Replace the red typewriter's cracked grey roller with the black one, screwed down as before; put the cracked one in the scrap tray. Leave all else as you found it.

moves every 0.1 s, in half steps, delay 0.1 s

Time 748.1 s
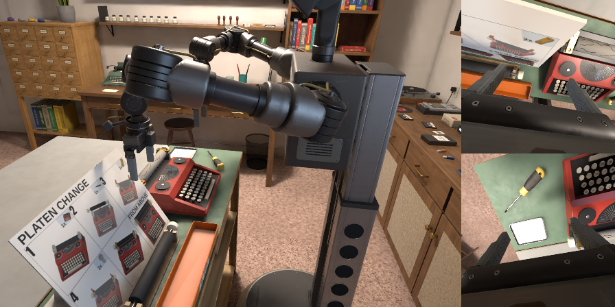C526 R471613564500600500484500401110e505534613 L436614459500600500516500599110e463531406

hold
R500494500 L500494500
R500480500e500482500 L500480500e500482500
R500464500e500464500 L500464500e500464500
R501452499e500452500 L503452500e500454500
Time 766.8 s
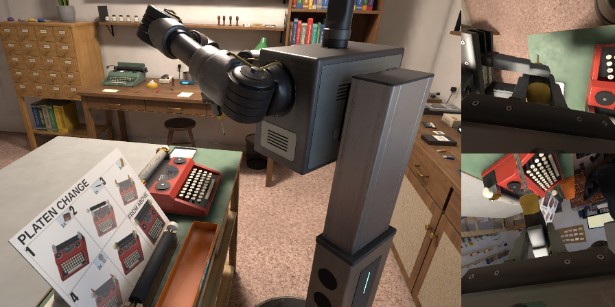C526 R488597560459548422589500454033e573550581 L490601564519591537458542420029e450515486

hold
hold
R501500499500500500531
hold
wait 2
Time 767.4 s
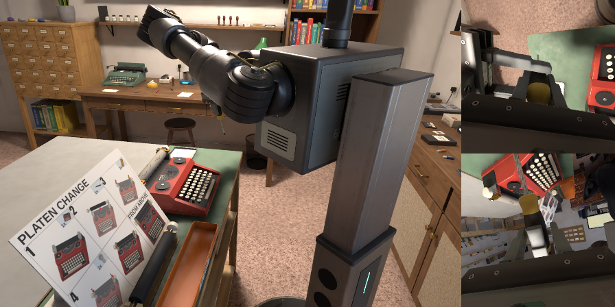C526 R488597559459548422589500454057e573550582 L490601564518591537458542420029e450515486

hold
hold
R503496506
R508492514
R517482530
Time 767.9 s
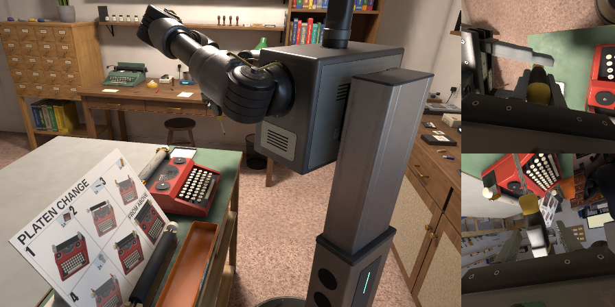C526 R488597560459548422589500454064e573549582 L490601564519591537458542420029e450515486

R529472552
R542466570500502497506
R553464579503502494500
R571476571509506483500 L493498495500504503500
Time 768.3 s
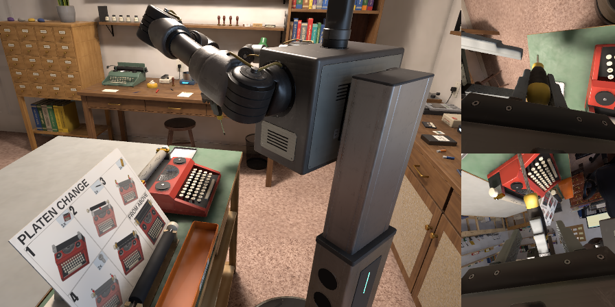C526 R495591572459548423588499453064e574540582 L490601564519591537458542420029e450515486

R590498550518512470500 L482496492500512506500
R605520531524518459500e605464534 L460492486498526513500
R612528521529522454500e618466530 L434488476495542521500
R615532519532524455500e612466521 L412486467493558528500
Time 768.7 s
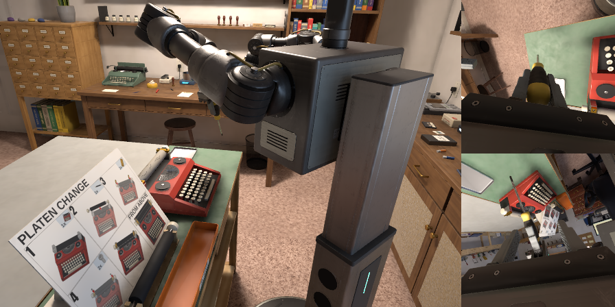C526 R511591582464564432583489445070e586533587 L486600562518592535448539424029e449514484

R614532517533526456500e597468511 L397486462493568531500
R611530517533528459500e589470505 L390484460489570529500e501470483
R610528519536530462500e579464498 L388484462488572528500e495490488
R612530521535532465500e574468494 L388484462488574525500e489506494
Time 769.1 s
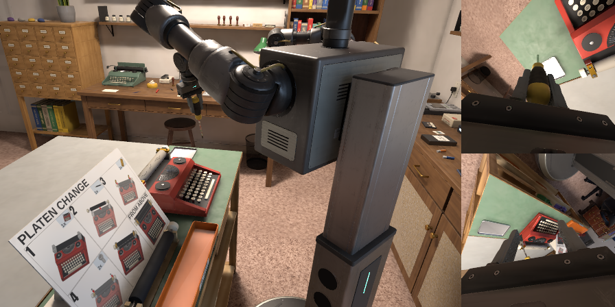C526 R538599586478589459562480424070e613525589 L462597554511597521410518460029e448506480

R612528521537534466500e565468491 L390484460485576522500e492512500
R608526520535532470500e556470489 L394486462485574519500e501514510
R596522518534528474500e546478491 L402488465484568515500e509514516
R574516513526522481500e531488493 L422488471487554512500e512512522
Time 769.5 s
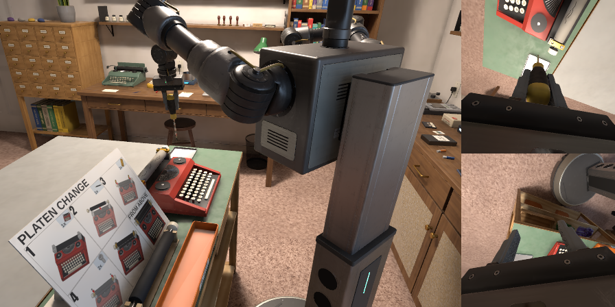C526 R561605591493599487538491408070e625520588 L440594546504600507401503511029e448509480

R551510511519516488500e520490495 L446492482488538508500
R528506507510508493500e507490496 L471498489493522504500
hold
R501500499
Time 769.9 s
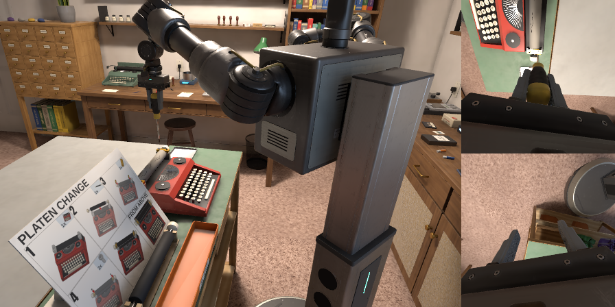C526 R571607593500600500529500404070e628518587 L430592542500600500406500535029e450509483

L500500500
hold
hold
L500510500
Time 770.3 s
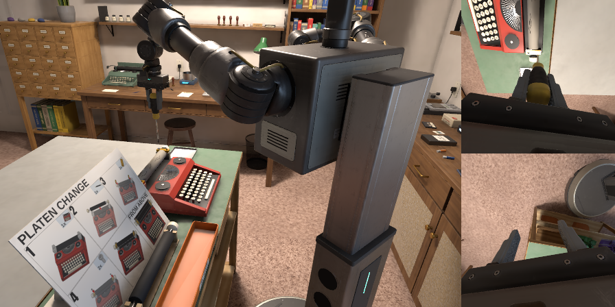C526 R571607593500600500529500404070e628518587 L429592542500600500406500535029e450509483

L500520500
L500526500
L500524500
L500520500e492518500
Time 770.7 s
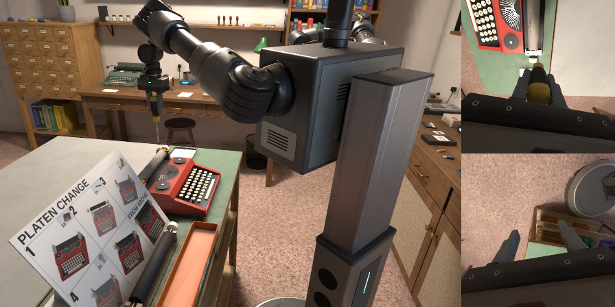C526 R571607593500600500529500404070e628518587 L430596542500600500406500535029e449512483

L500514500e493518501
L500508500e496512501
L500506500500492500500
L501504501501454501500
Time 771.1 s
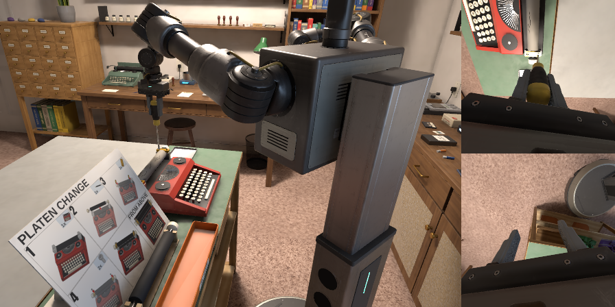C526 R571607593500600500529500404070e628518587 L429599542500600500406500535029e448515484

L500504500501410501500
L500504500500386500500
L497504500501382499500e496512501
L499504501501382499500e499502499
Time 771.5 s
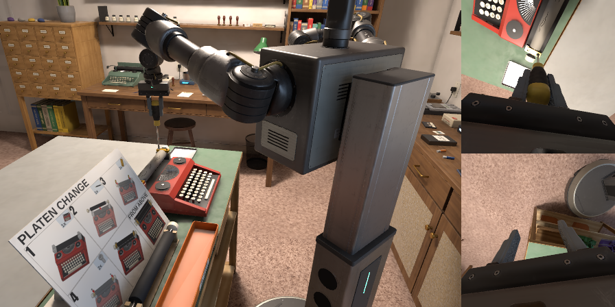C526 R571607593500600500529500404070e628518587 L430599543499600499404499472029e447518484

L500504500500382500500e500502500
L500504500500382500500e499500499
L500504500500382500500e497500497
L499504501500382500500e497504497
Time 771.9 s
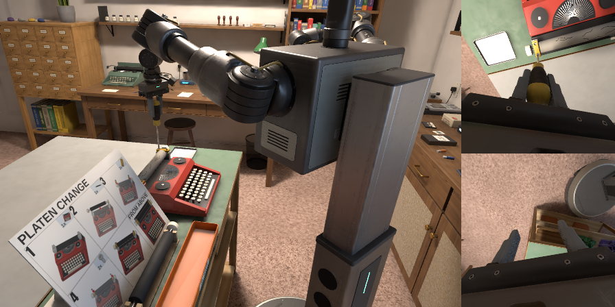C526 R571607593500600500529500404070e628518587 L429599542500600499459499409029e447518484

L499504501500382500500e499502499
L500504500501382499500e496502498
R500500500 L500504500500382500500e497502497
L500504500500380500500e497502497
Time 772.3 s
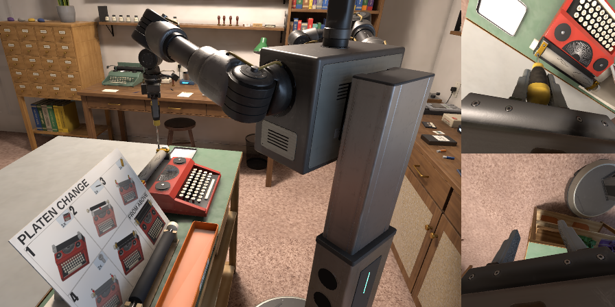C526 R571607593500600500529500404070e628518587 L430599542500600500542500409029e447518484

L500504500501382499500e494502497
L500504500501380499500e495498494
L500504500501382499500
L500504500500382500500e497502497
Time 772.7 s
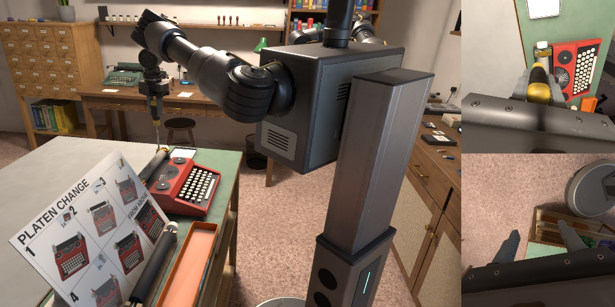C526 R571607592500600500529500404070e628518587 L430599542500600500596500472029e446518484

L499504501500380500500e500496497
L499504501500380500500e500496497
L500502500500390500500
L500500500500430500500
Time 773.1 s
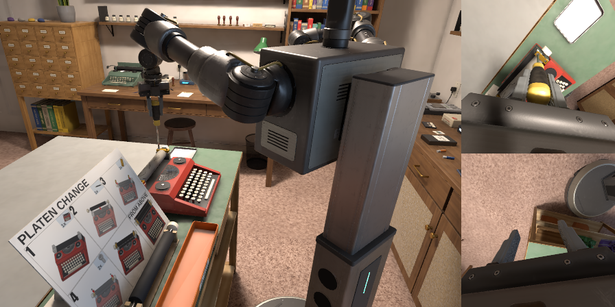C526 R571607593500600500529500404070e628518587 L430599542500600500589500545029e446518484

L499494501501472499500
L500490500
L500488500501508501500
L501492499501548501500e504480499
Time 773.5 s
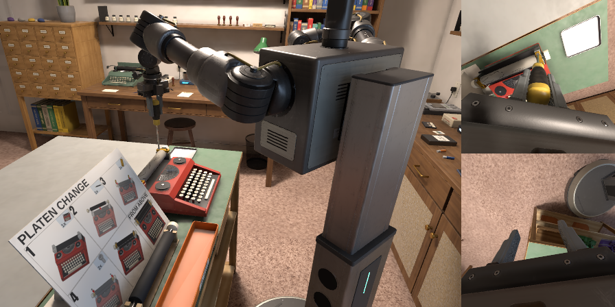C526 R571607593500600500529500404070e628518587 L429598542500600500571499570029e446518483

L500496500500592500500
L500498500500616500500
L500500500500618500500
L499498499500618500500e507490505
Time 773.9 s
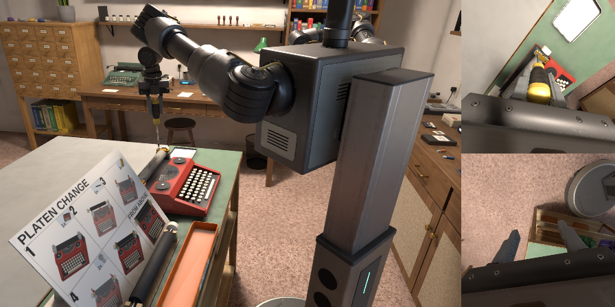C526 R571607593500600500529500404070e628518587 L430597543500600501598500522029e447515483

L499498499500620500500e504498504
L500498500500622500500e501502501
L500500500500618500500e501502501
L500500500500620500500e501502501
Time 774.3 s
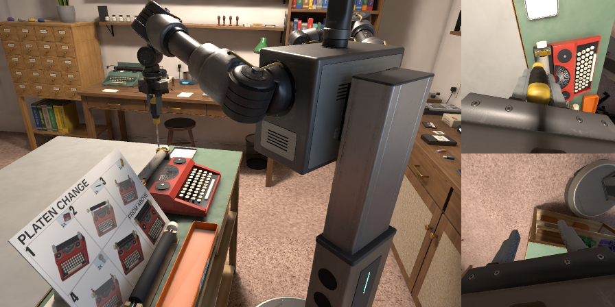C526 R571607593500600500529500404070e628518587 L429597542501600500573499431029e448514484

L500500500500620500500e503498500
L500498500501620501500e501498501
L500498500501620501500e500498500
L501498499500618500500e501498501
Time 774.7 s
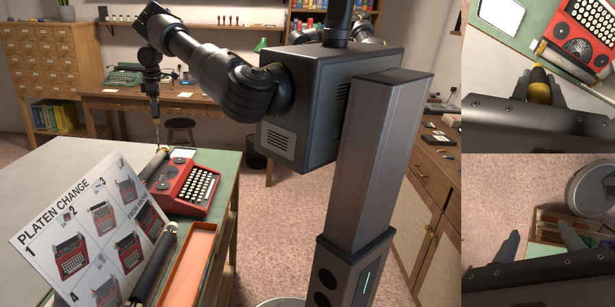C526 R571607593500600500529500404070e628518587 L429597543500600500505500400029e449513484

L500500500500618500500e501498501
L500500500500620500500e500498500
L500500500500622500500e500500500
L501498499500620500500e500500500
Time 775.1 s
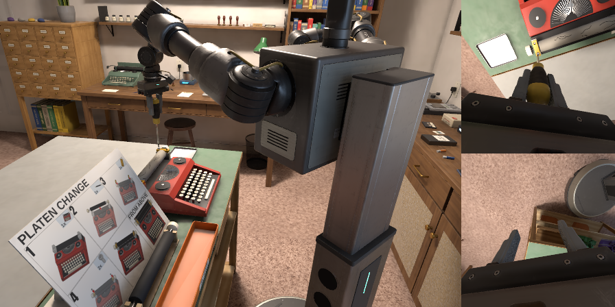C526 R571607593500600500529500404070e628518587 L429597543500600499427500432029e449513484

L503498500500620500500e499502499
L500498500500620500500e499500499
L499500499500620500500e499498499
L500500500500620500500e497500497
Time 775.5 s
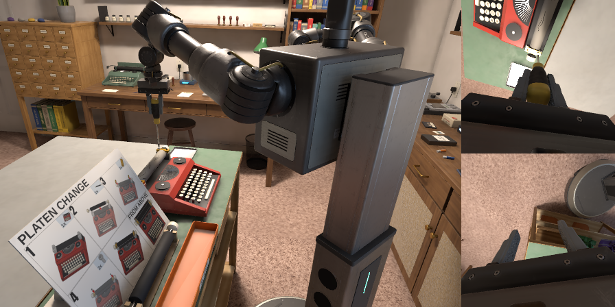C526 R571607593500600500529500404070e628518587 L430597543499600500401499513029e449513484

L501500499500612500500e496504498
L501498499500570500500
L500498500499528499500
hold
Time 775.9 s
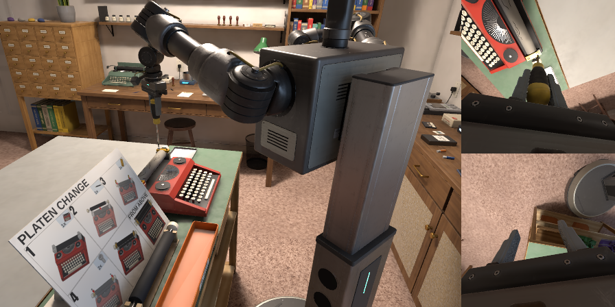C526 R571607593500600500529500404070e628518587 L430597543499600500436499577029e448513483

L501500499500500500500
hold
hold
hold
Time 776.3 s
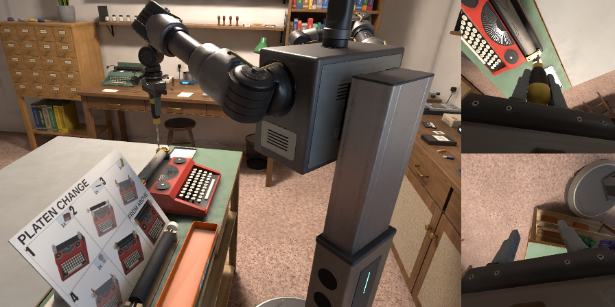C526 R571607593500600500529500404070e628518587 L430597543499600500437500578029e448513483

hold
L500504500
L500508500
L501510499
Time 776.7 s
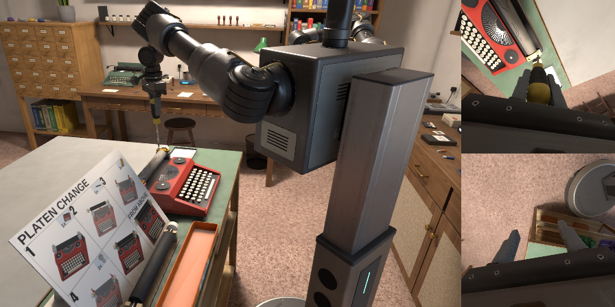C526 R571607593500600500529500404070e628518587 L430598543500600500437500578029e448513483

L501510499500492500500
L500506500500452500500
L500504500500408500500
L500504500500384500500
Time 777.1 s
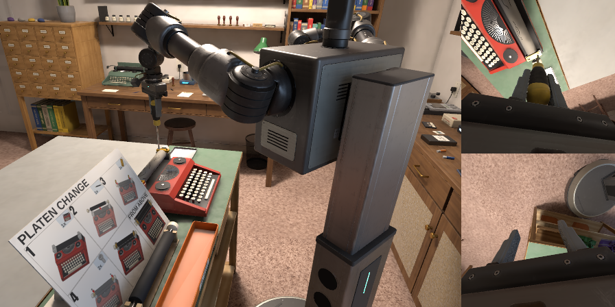C526 R571607592500600500529500404070e628518587 L430599542499600500421499561029e447516484

L499504499501378499500e494514503
L499504499501380499500e497504500
L499504499501378499500e500502503
L500504500500378500500e501502501
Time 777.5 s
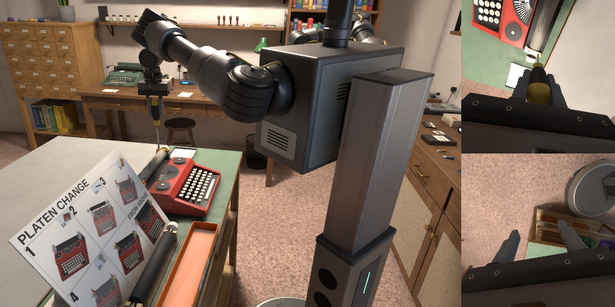C526 R571607593500600500529500404070e628518587 L430599542500600500400499490029e447518484

L500504500500380500500e500504503
L500504500500380500500e499504501
L500504500501380499500e497502500
L499504499501378499500e497502500
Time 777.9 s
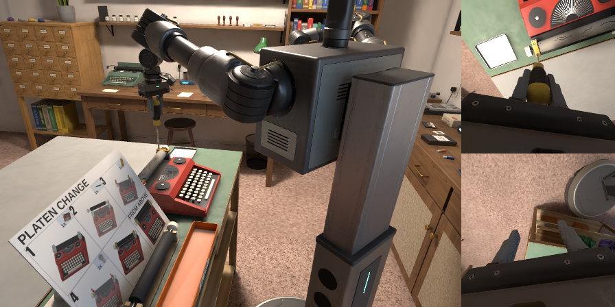C526 R571607593500600500529500404070e628518587 L430599542500600499444499417029e447518484

L500504500501380499500e497502500
L500504500501378499500e497500500
L500504500500378500500e499500499
L500504500501380499500e497500500
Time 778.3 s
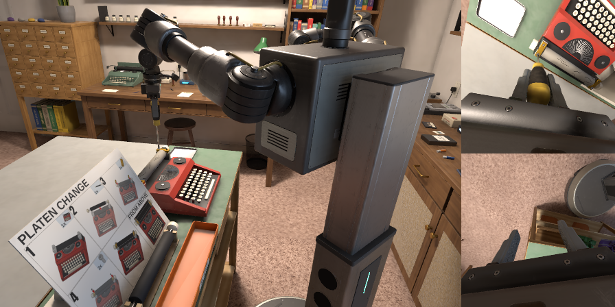C526 R571607592500600500529500404070e628518587 L430599542500600500537500407029e447518484

L500504500501378499500e496502498
L500504500501380499500e496502498
L500504500501376499500e496506501
L500504500501378499500e497500500
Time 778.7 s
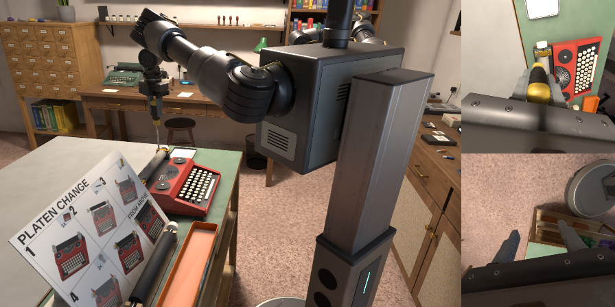C526 R571607592500600500529500404070e628518587 L430599542500600500591500459029e446518483

L500504500500378500500e500500500
L501504501500380500500e500506503
L499502501500386500500e500502500
L500500500501426499500
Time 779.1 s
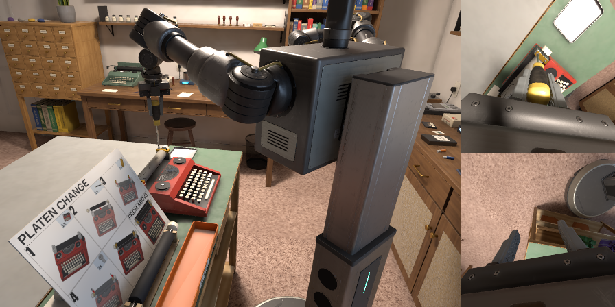C526 R571607593500600500529500404070e628518587 L430599542499600500585500553029e446518483

L500494500501470499500
L500490500
L500488500500508500500
L500492500500548500500
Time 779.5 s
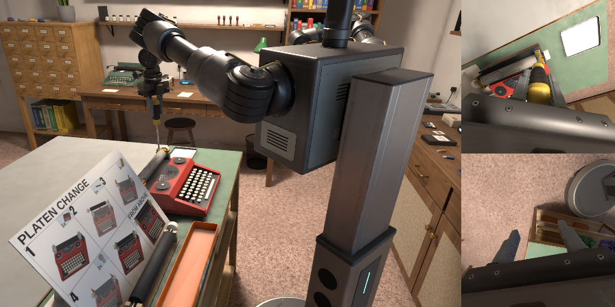C526 R571607593500600500529500404070e628518587 L430598542500600501571499571029e446517483

L500496500500592500500
L500498500500616500500
L500500500500620500500
L500500500500620500500e504490499
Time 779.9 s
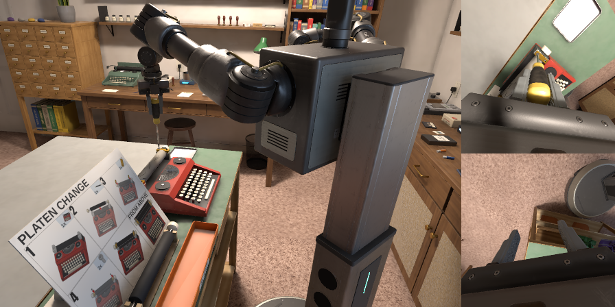C526 R571607593500600500529500404070e628518587 L430597542501600500599499511029e448514483

L499498499500618500500e500498497
L499498499500618500500e501498499
L500500500500618500500e501500499
L500498500500622500500e503500503
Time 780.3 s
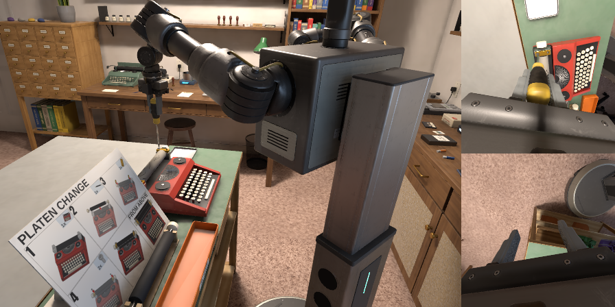C526 R571607593500600500529500404070e628518587 L429597542501600500573499432029e448513483

L500500500500622500500e503502503
L500500500500620500500e501502501
L501500501500620500500e503500500
L501498501501622501500e501498501
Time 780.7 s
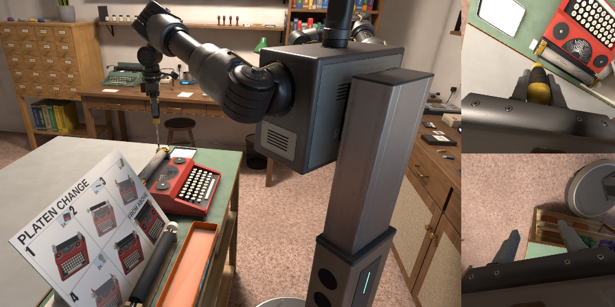C526 R571607593500600500529500404070e628518587 L429597542501600499506499400029e448513484

L500498500500620500500e501498499
L500498500500620500500e500500500
L500498500500620500500e500500500
L501500499500620500500e499498499
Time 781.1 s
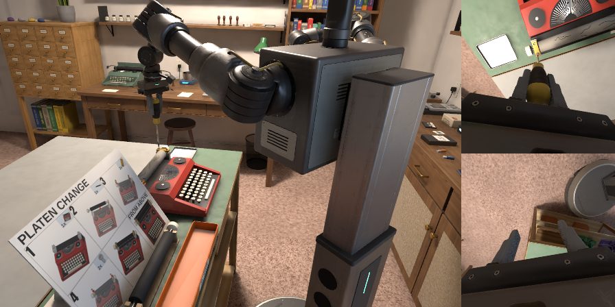C526 R571607593500600500529500404070e628518587 L430597543500600499420499441029e449513484

L501500499500620500500e499498499
L500500500500620500500e500496497
L500498500500622500500e499500499
L500498500500620500500e497502497
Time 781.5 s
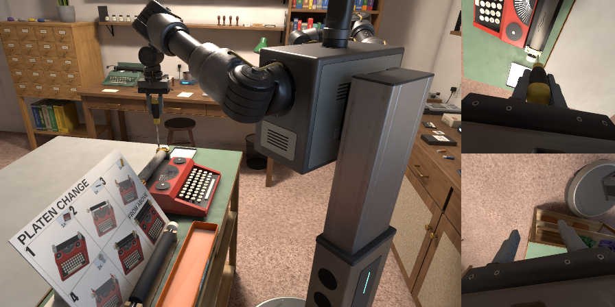C526 R571607593500600500529500404070e628518587 L429597543499600500403499523029e449513484

L500500497500612500500e496502498
L500500497499572499500
hold
hold
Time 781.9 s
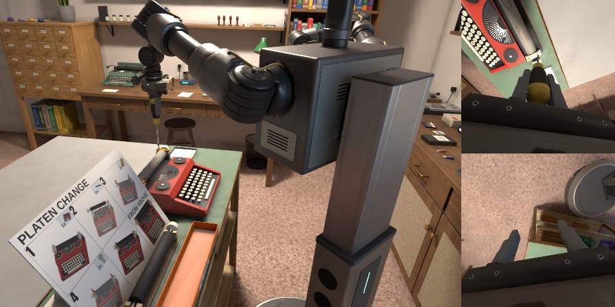C526 R571607593500600500529500404070e628518587 L430597542499600500435500576029e448513483

hold
L501504501
L501508501501502501500
L501510501
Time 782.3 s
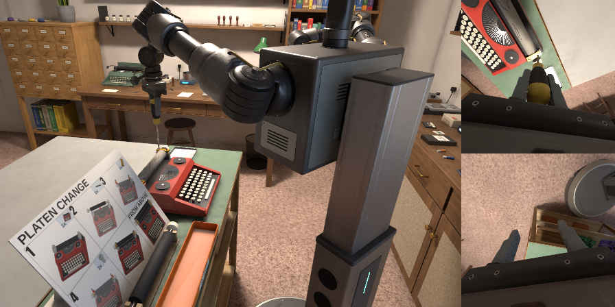C526 R571607593500600500529500404070e628518587 L430598543499600500437500578029e448513484

L500508500500492500500
L499506501501450499500
L499504501501408499500
L499504501501384499500
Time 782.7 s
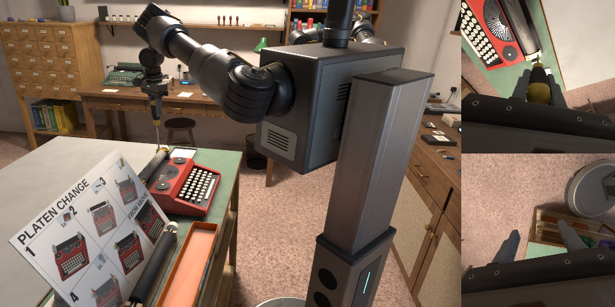C526 R571607592500600500529500404070e628518587 L430599543499600499415500553029e448516484

L500504500501380499500e493518501
L500504500501378499500e494506497
L500504500500378500500e499502499
L500504500500376500500e499502499
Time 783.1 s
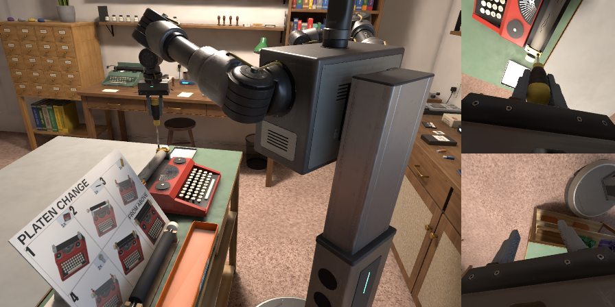C526 R571607592500600500529500404070e628518587 L430599543500600499402499480029e448518485

L500504500500378500500e499502499
L500504500501378499500e496504498
L500504500501378499500e496504498
L500504500501378499500e496502498
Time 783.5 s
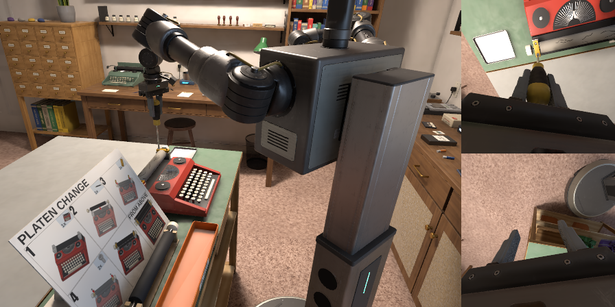C526 R571607593500600500529500404070e628518587 L429599542500600499463499407029e447518484

L500504500501378499500e494500497
L500504500501378499500e494500497
L500504500501380499500e496500498
L500504500501378499500e494504497
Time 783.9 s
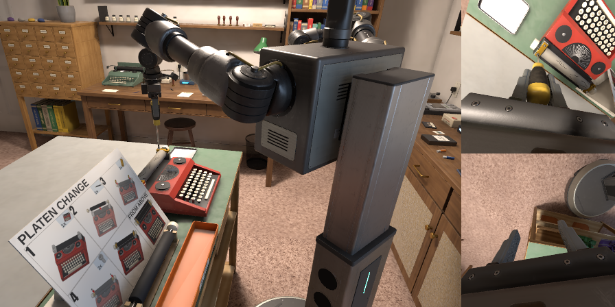C526 R571607592500600500529500404070e628518587 L430599542500600500538500407029e447518484

L500504500501378499500e494504497
L500504500501378499500e494502497
L500504500501378499500e494500497
L500504500501378499500e494502497
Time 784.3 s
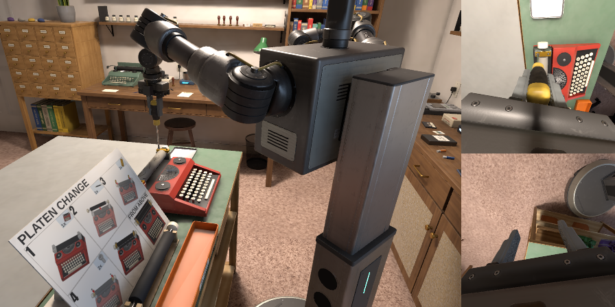C526 R571607592500600500529500404070e628518587 L430599542500600500598500481029e446518483

L500504500501380499500e496502498
L500504500500380500500e496504496
L501502501500386500500e499500499
L500500500501426499500
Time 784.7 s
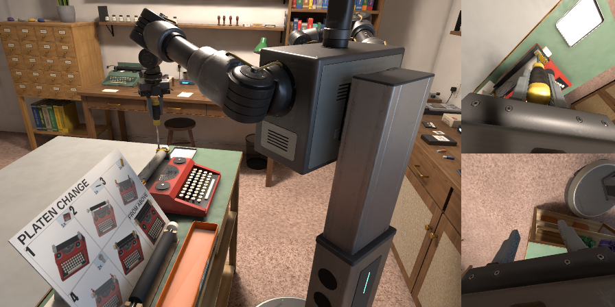C526 R571607593500600500529500404070e628518587 L430599542500600500579500562029e446518483

L500494500501472499500
L500490500
L500488500500508500500
L500492500500550500500
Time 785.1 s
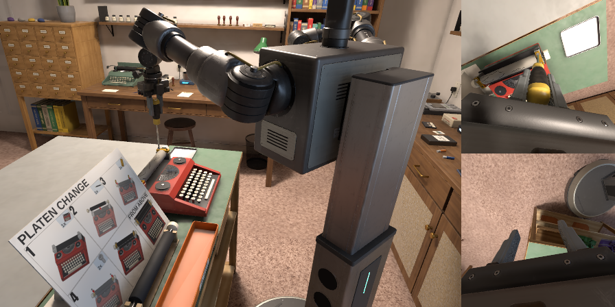C526 R571607593500600500529500404070e628518587 L430597542500600501572500569029e446517483

L500496500500592500500
L500498500500614500500
L499500499500618500500
L499500499500622500500e506488500
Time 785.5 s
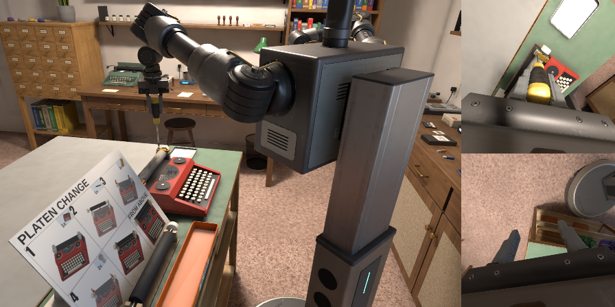C526 R571607593500600500529500404070e628518587 L430597543501600500599499512029e447514483

L500498500500620500500e504498502
L500498500500618500500
L500500500500618500500e503498500
L500498500501620501500e499502501
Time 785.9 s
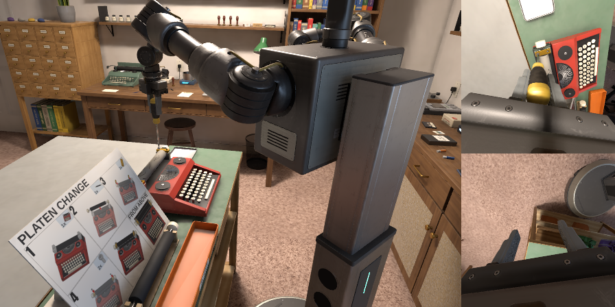C526 R571607593500600500529500404070e628518587 L429597542501600500573499431029e448513483

L501500499500620500500e499504499
L500498500500620500500e501502501
L500500500500618500500e503502503
L500500500500620500500e501502501
